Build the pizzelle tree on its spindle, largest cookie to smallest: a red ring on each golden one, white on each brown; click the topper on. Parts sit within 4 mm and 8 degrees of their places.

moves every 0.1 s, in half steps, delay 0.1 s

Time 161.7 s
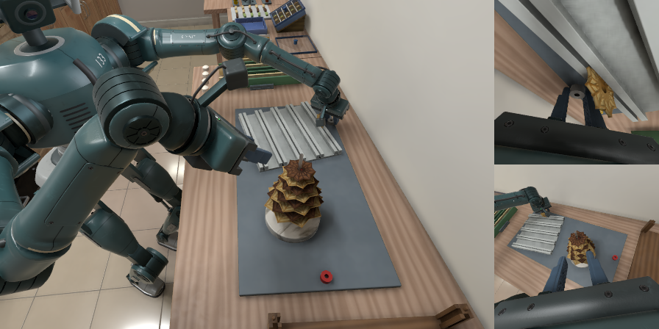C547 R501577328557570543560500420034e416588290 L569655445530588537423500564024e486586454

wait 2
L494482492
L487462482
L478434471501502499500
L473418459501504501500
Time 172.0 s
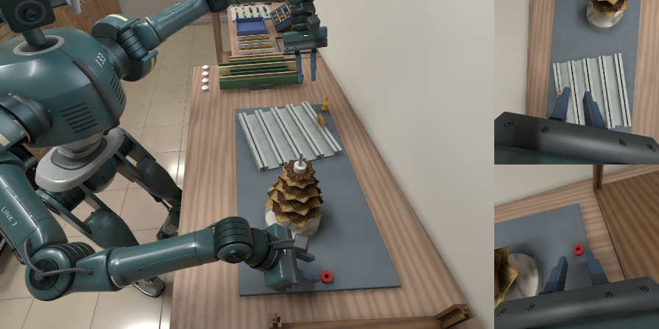C547 R529644306572570503504500400034e416615298 L540606426510593464401513506024e474565490

L556588549487468513500e513538496
L552590545489472511500e514536488
L543586536492476509500
L527572524494484506500
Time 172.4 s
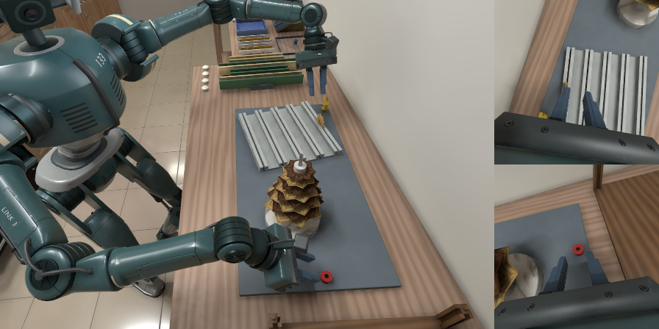C547 R529644306572570503504500400034e416615298 L551625436510590458402503483024e477574489

L513552510
L504528501500498500500
hold
L500500500
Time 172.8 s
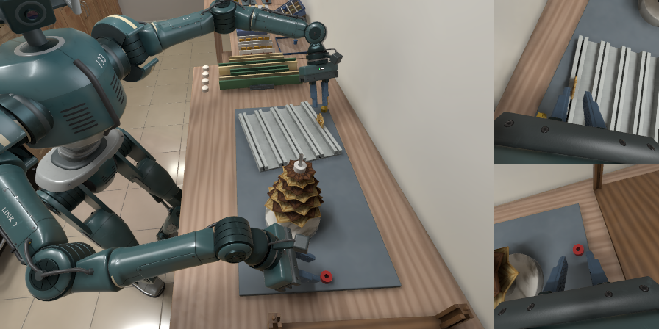C547 R529644306572570503504500400034e416615298 L555636439510590457403499476024e478580487

hold
R503502500 L501502501
R511512500 L500516503
R520522500 L500530503500502500500
R530530498 L500538503
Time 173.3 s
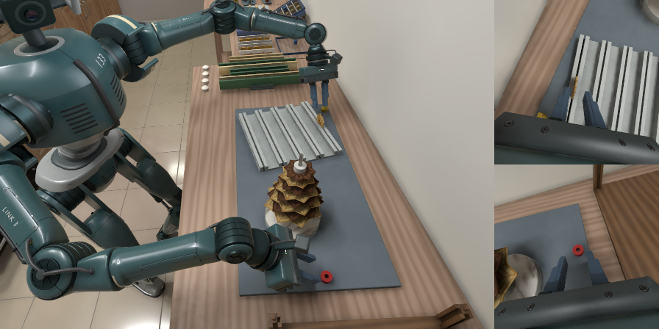C547 R530645305572570503504500400034e417615298 L555637440511590457403500476024e478580487

R535534501 L501536501
R534532502 L500522500
R527526501 L500508500
R514512500
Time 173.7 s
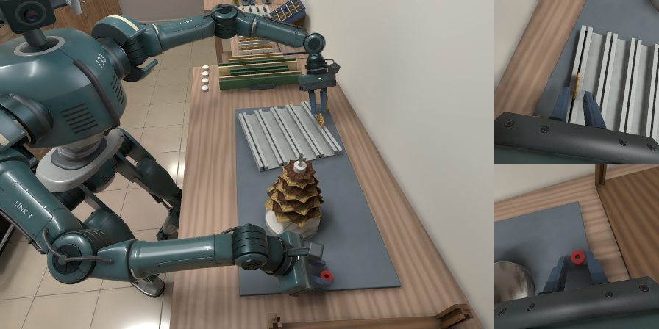C547 R537653306572570503504500400034e424615307 L555644440510590457403500476024e479583487

R506504500
hold
R500500500500500500487 L500500500500500500482
hold
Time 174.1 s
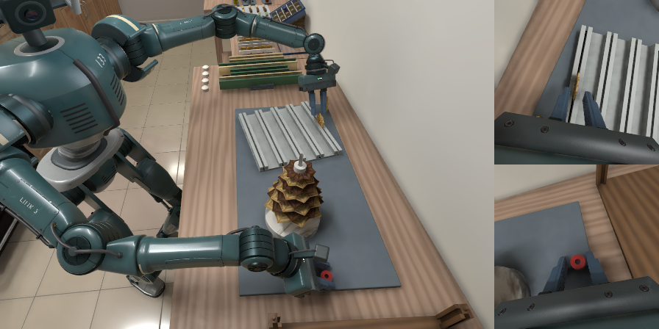C547 R539654306572570503504500400034e425615308 L555644440510590457403500476024e479583487

hold
hold
hold
R500500500500500500497
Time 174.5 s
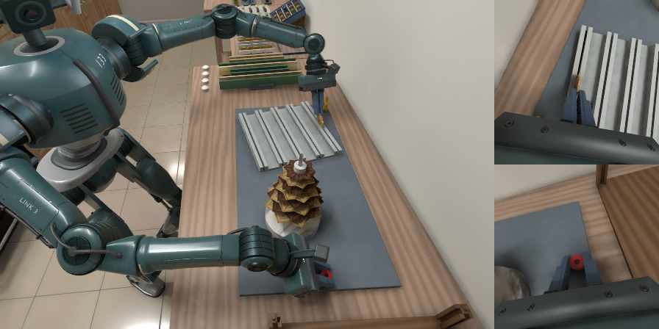C547 R539654306572570503504500400023e425615308 L555644440510590457403500476003e479583487

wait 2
R487488499 L500482500
R473472499 L500462497e496478501
R460448506500494500500 L494438483500502492500e489464514
R455426518500486500500 L488430466500504480500
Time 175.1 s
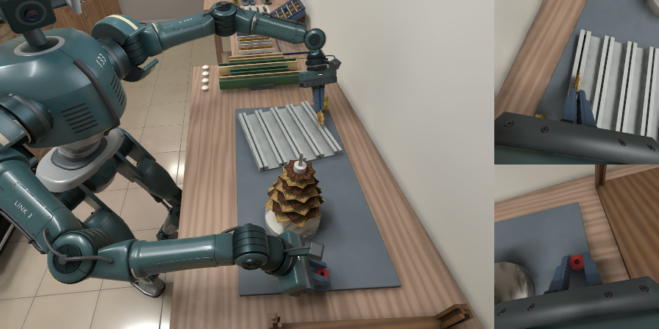C547 R534648306572570504505500400023e420615302 L554637439512589457403502477003e478579488

R454410525500480500500 L482440455501506470500
R455406529500478500500 L481454448501508467500
R455404532500476500500 L481466442501508465500
R455404532501474501500 L479470441499508463500
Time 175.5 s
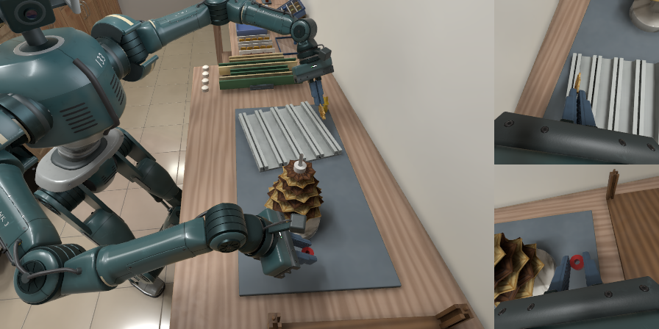C547 R526632311571569513518499402023e415612295 L551628430527586457404521481003e474575494

R455402532501474501500 L478472439499510463500
R457402533500474500500 L478472442499510463500e489486511
R458402532500476500500 L479472441499508463500e493482504
R457404530500476500500 L477472441501508465500e499482496
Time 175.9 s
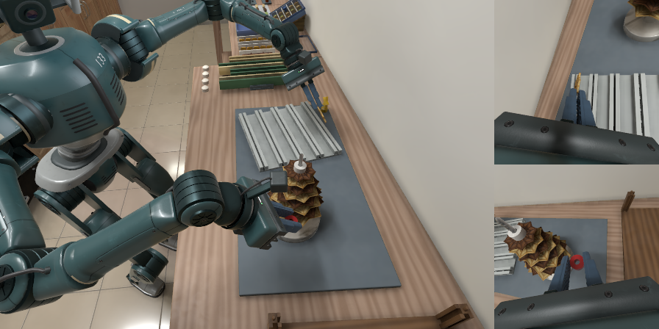C547 R516611318567569525536500407023e413605290 L547622417547576454412546487003e471573497

R457402530500476500500 L477470438501508465500
R457404530499476501500 L475470437499508463500
R458406529500476503500 L475468434499508463500
R462414527501478501500 L474468432501508465500
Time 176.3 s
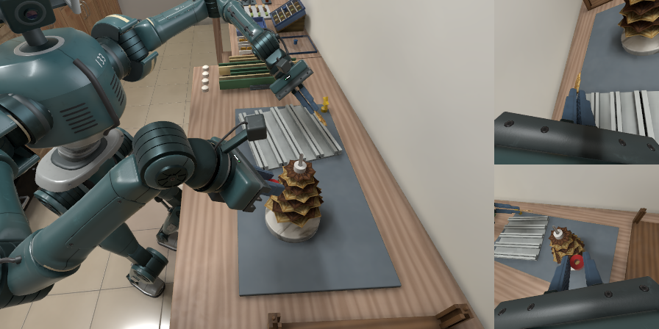C547 R507591324562570536551499414023e413596288 L542616404562561452427568492003e471570496

R471432519500484500500 L472464428501508465500
R479454513500488500500 L471462424499508463500
R490476507 L469460420501508462500e525500454
L468460418501508462500
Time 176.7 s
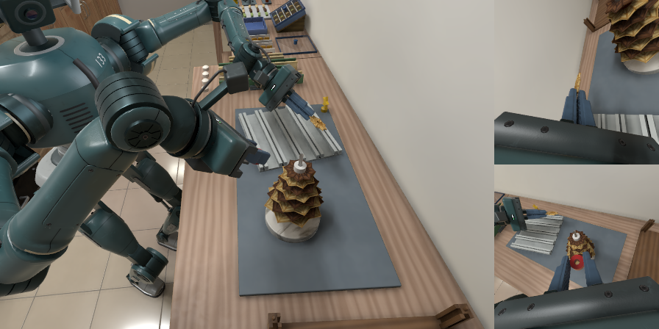C547 R501578328557570543560500420023e415588289 L536608389573544448447585496003e475571490

R500500500 L466458414501510462500
L463458411499508463500
L462456407499508463500e524498423
L462458407499508463500e520494416
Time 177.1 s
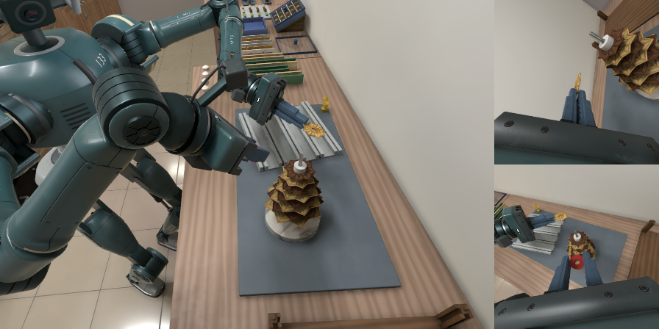C547 R501577328557570543560500420023e415587289 L529599371579523443471596499003e481572477

L462462407499508463500
L465474416501506467500
L475494440500504477500
L485512466500504486500
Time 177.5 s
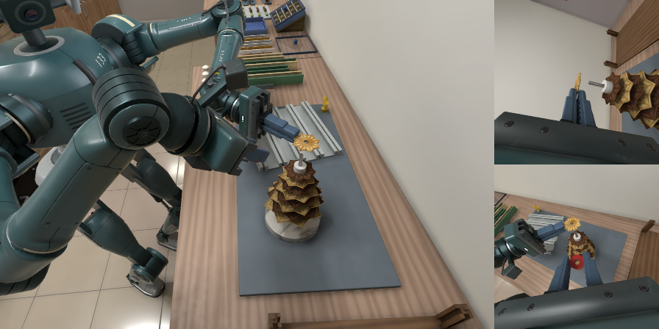C547 R501578328557570543560500420023e415587289 L521592351579502439497600500003e485573457

L493514487
hold
L500502500
hold
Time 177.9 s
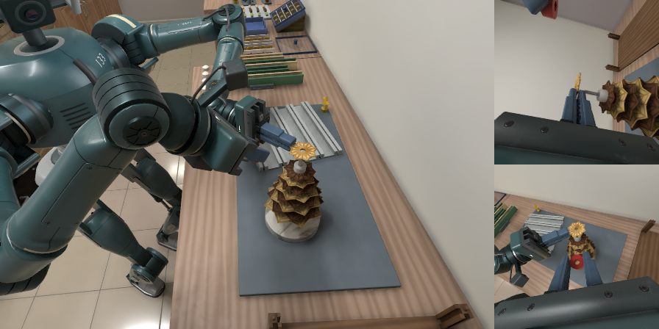C547 R501578328557570543560500420023e415587289 L520594349578500438500600500003e485574455

hold
hold
L500502503
L500504506
L502508507
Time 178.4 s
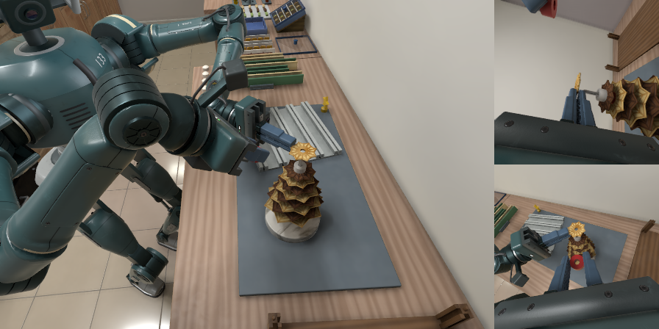C547 R501578328557570543560500420023e415587289 L520595350578500438500600500003e485575456

L502510507
L500510506e500500503
Re504506504 L501510504e500500500
L501510501e500502497
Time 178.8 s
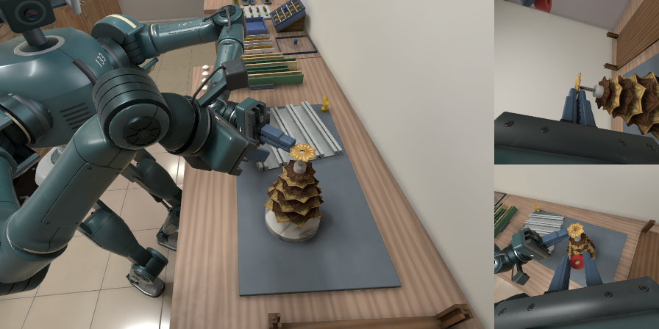C547 R501578328557570543560500420023e415587289 L520597351578500438499600500003e485575457

L500512500
L500508500
hold
L500502500
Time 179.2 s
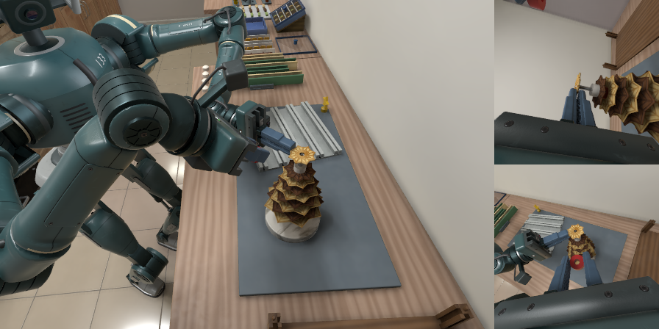C547 R501578328557570543560500420023e416588290 L520599351578500438500600500003e485576456

hold
hold
L500512500
L500524500
L500530500
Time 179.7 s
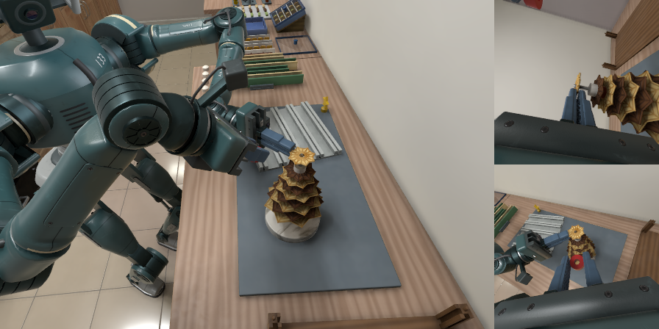C547 R501578328557570543560500420023e416588290 L520601351578500438499600500003e486578456

L500524500
L500514500
hold
hold
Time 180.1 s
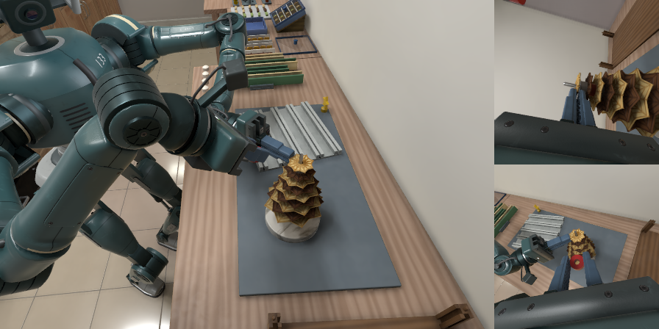C547 R501578328557570543560500420023e416588290 L520604351578500438500600500003e486580456

hold
R510506510 L500498500500500500508
R522514521 L499498501
R541526535 L493500507
R556532543 L485500513
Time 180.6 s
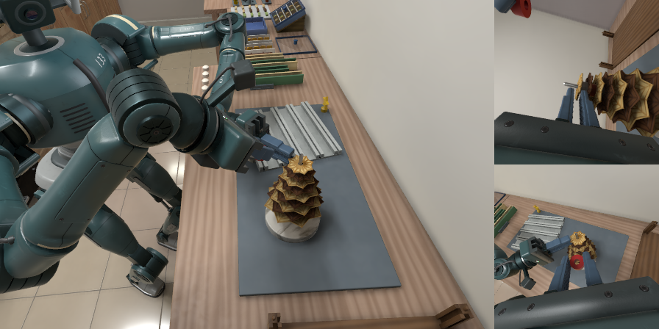C547 R504579331557570543560500420023e417589291 L520604351578500438500600500011e486580456

R563534544 L479500516
R561532540 L480500514
R544532526 L487500510e499494504
R524530512
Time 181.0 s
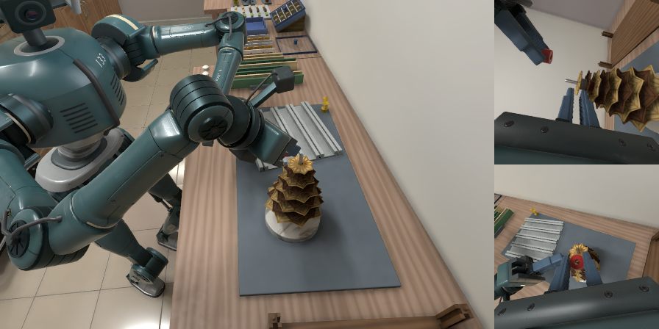C547 R517587340557570543561500420023e425589299 L516604354578500438500600500011e486580458

R509520503501500499500
hold
hold
hold
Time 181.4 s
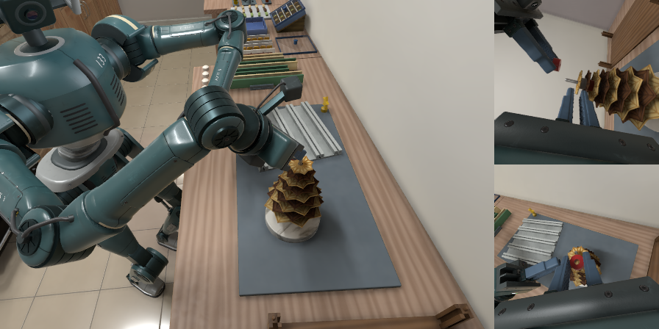C547 R519590340557569544561500420023e426591301 L516604355578500438500600500011e486579458

R501502501
R504502504
R507504507
R507504507
R507504507
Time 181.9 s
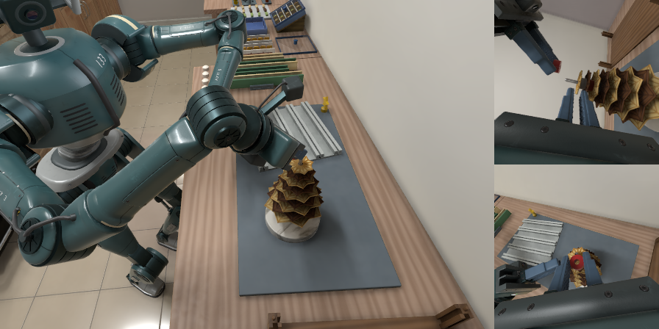C547 R520591341557569544560500420023e427591302 L516604355578500438500600500011e486579458

R507502507
R507502507
R507504507
R507504507
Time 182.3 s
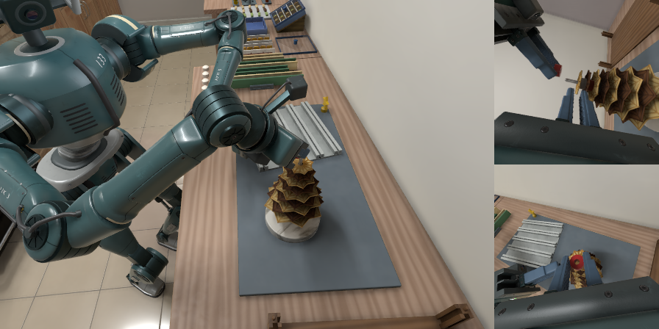C547 R521591343557569544561500420023e427591303 L516604355578500438500600500011e486579458

R509504506
R509504506
R509504508
R509504508
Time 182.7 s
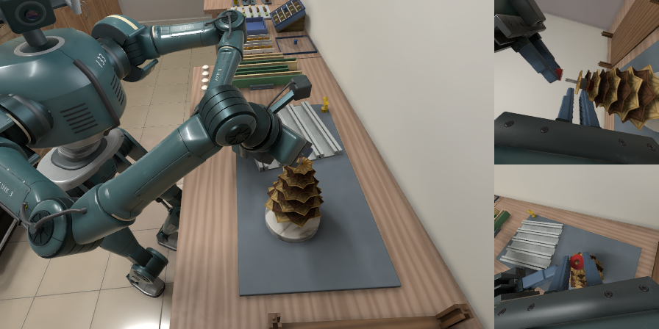C547 R523592344557569544560500420023e428591304 L516604355578500438500600500011e486579458

R507504507
R506504506
R504506504
R503508503
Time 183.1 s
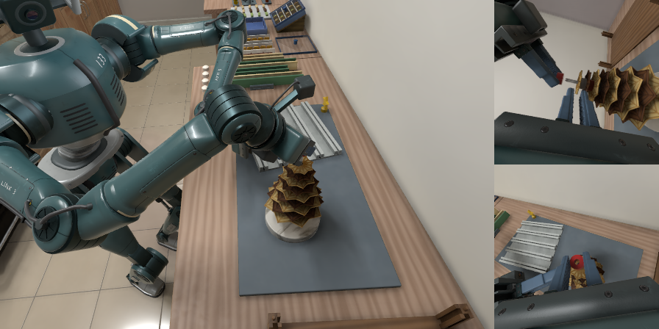C547 R525593345557569544560500420023e429591306 L516604355578500438500600500011e486579458

R501512501
R501512501
R500500500
hold
